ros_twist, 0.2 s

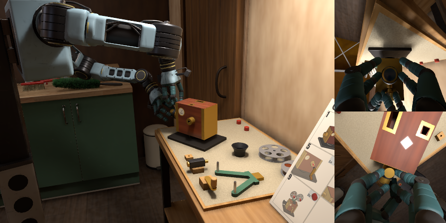R 492 -120 144, 10 -14 -99, -83 -56 0, 17, tips 19 -18 132, 19 16 131, -19 9 129, -19 -9 129. L 494 -88 85, 18 -75 -64, 97 23 0, 36, tips 19 26 131, 19 -26 131, -19 -27 131, -19 27 131. Base. Camera -81 -1028 456, 48 82 -31, 85 -52 -5

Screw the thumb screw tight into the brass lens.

right_twist: {linear: {x: 0.009, y: 0.002, z: -0.004}, angular: {x: 0.00, y: -0.01, z: -0.47}}
right_gripper: {position: 0.000}
right_thumb: {thumb_x: -0.001, thumb_y: 0.070, thumb_z: -0.040}
right_index: {index_x: 0.000, index_y: -0.106, index_z: -0.060}
right_middle: {middle_x: 0.000, middle_y: -0.096, middle_z: -0.062}
right_ring: {ring_x: 0.000, ring_y: 0.096, ring_z: -0.062}
left_twist: {linear: {x: 0.000, y: 0.000, z: 0.000}, angular: {x: 0.00, y: 0.00, z: 0.00}}
left_gripper: {position: 0.036}
left_thumb: {thumb_x: 0.000, thumb_y: 0.000, thumb_z: 0.000}
left_index: {index_x: 0.000, index_y: 0.000, index_z: 0.000}
left_middle: {middle_x: 0.000, middle_y: 0.000, middle_z: 0.000}
left_ring: {ring_x: 0.000, ring_y: 0.000, ring_z: 0.000}
cmd_vel: {linear: {x: 0.000, y: 0.000}, angular: {z: 0.00}}
